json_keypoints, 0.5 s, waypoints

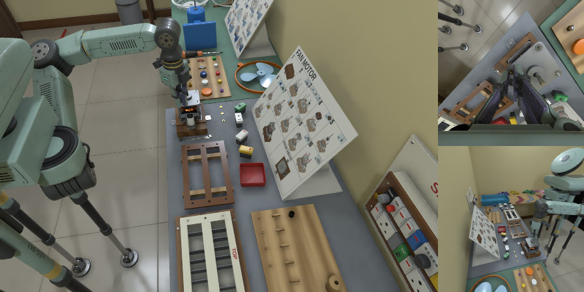R 517 308 130, 0 0 -100, 68 73 0, 7. Base. Camera 571 -477 770, 6 66 -75, 99 -14 -4
{"arm": {"points": [517.5, 307.9, 250.1, 508.0, 298.0, 130.2, 526.5, 317.8, 130.1]}, "base": [0.0, 0.0, 0.000]}

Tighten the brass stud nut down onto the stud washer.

{"arm": {"points": [511.2, 306.2, 250.1, 499.1, 310.5, 130.1, 522.9, 302.2, 130.0]}}
